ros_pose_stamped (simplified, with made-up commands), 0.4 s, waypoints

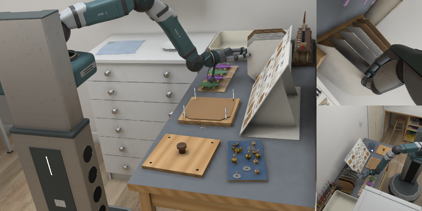R 513 -615 132, 3 -100 5, 100 3 -2, 0, tips 15 42 122, 18 53 123, 4 54 123. Base. Camera -1081 -849 711, 83 35 -44, 33 -93 -12
pose: {position: {x: 0.5134, y: -0.6146, z: 0.1317}, orientation: {x: 0.475, y: 0.500, z: -0.507, w: 0.517}}
gripper: {position: 0.0000}
thumb: {thumb_x: 0.0151, thumb_y: 0.0422, thumb_z: 0.1220}
index: {index_x: 0.0183, index_y: 0.0533, index_z: 0.1231}
middle: {middle_x: 0.0041, middle_y: 0.0542, middle_z: 0.1234}
base: {forward: 0.0000, left: 0.0000, turn_left: 0.000}

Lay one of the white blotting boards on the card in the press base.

pose: {position: {x: 0.5148, y: -0.6151, z: 0.1343}, orientation: {x: 0.475, y: 0.499, z: -0.508, w: 0.517}}
thumb: {thumb_x: 0.0206, thumb_y: 0.0728, thumb_z: 0.1046}
index: {index_x: 0.0196, index_y: 0.0342, index_z: 0.1136}
middle: {middle_x: 0.0051, middle_y: 0.0457, middle_z: 0.1191}
